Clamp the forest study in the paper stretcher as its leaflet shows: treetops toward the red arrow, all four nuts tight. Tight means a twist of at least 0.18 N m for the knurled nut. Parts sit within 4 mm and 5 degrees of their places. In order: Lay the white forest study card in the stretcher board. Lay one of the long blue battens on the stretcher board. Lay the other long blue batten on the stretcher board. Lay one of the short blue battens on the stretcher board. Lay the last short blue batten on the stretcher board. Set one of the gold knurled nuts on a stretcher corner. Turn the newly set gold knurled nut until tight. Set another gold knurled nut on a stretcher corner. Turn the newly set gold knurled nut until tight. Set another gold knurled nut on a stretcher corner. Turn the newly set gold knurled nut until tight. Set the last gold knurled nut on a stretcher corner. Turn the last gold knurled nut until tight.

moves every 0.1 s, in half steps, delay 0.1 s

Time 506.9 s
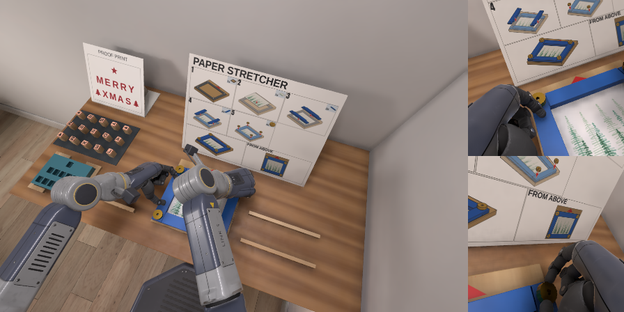C562 R507659306501600500589499546011t512529607i519564608m506545563r490543556l478541551e506614217 L458656304540590486468500405044t515494623i515412625m507457574r490460566l479461559e404613213

Rt510521489
R500502498t505511495i500490495 Lt496505499i500498499
Rt499500500i499500500 Lt496505499
Rt500498500i500501500
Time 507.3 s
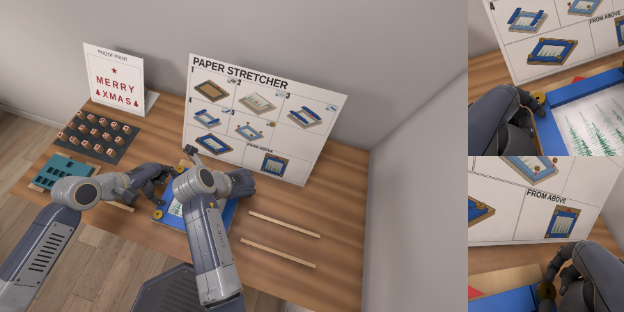C562 R507659306501600500589499546011t513529607i520564608m506545563r490543556l478541551e506614217 L458656304540590485468499405045t515494623i515412624m507457574r490460566l479461559e404614214

Rt500496500i500503500 L499514492t496506500i499498500
Rt500495500i500504500
Rt501493500i499508500m500499503r500499502l500499501
Rt502496500i498506500m500500506r500499504l500499503
